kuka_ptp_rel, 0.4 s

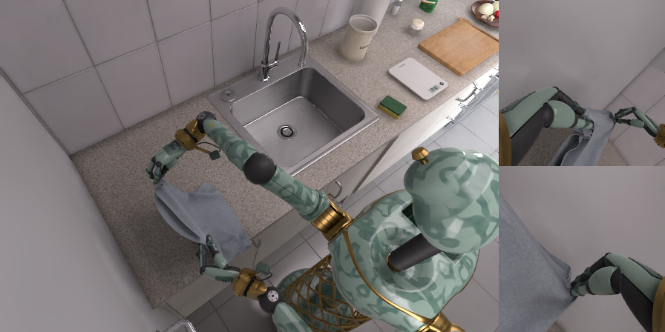R joints 140 35 -80 66 -74 88 75, 380 -531 1125, 56 3 -83, 83 5 56, 0, tips 13 34 106, 19 42 106, 3 40 106. L joints 97 -16 84 72 2 18 8, 367 -308 1129, -27 -96 -5, -96 27 3, 0, tips 14 -34 106, 17 -46 107, 4 -42 107. Torso joints 685. Camera 453 -81 1867, -35 -39 -85, -80 60 5

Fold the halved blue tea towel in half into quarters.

R: PTP_REL {A1 -10.84, A2 3.15, A3 6.61, A4 -11.78, A5 -1.70, A6 -3.81, A7 4.79}
R: GRIP(0.4)
L: PTP_REL {A1 -7.08, A2 -1.17, A3 -2.41, A4 -7.23, A5 -4.18, A6 -0.54, A7 -0.68}
